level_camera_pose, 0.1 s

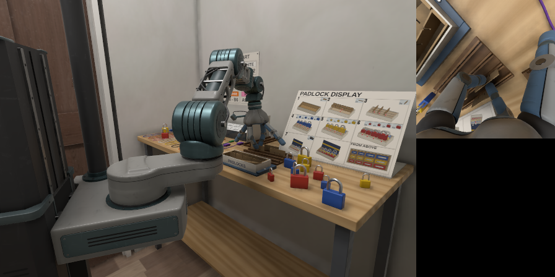R 212 286 1012, 8 99 -9, 75 0 67, 5, tips 0 -12 158, 124 0 138, 0 12 158, -124 0 138. Base. Camera 1146, -1 24 97, 100 4 0
R553572503508599491575500567005t500500500i500500500m500500500r500500500 B500500500

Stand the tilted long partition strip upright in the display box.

R553572503508599491575500567000t500505500m500495500r499500499
